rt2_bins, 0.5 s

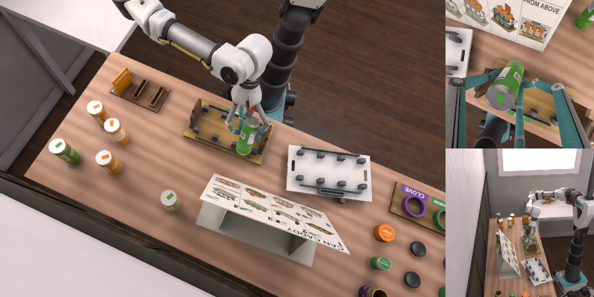R 479 -132 116, 28 7 -96, -30 -94 -15, 31, tips 0 -54 200, 5 3 196, -5 3 196. Base. Camera 871 -183 991, -35 1 -94, -18 98 7

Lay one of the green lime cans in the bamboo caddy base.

0 110 133 102 139 143 137 232 128 128 128 128 128 128 128 128 128 128 128 128
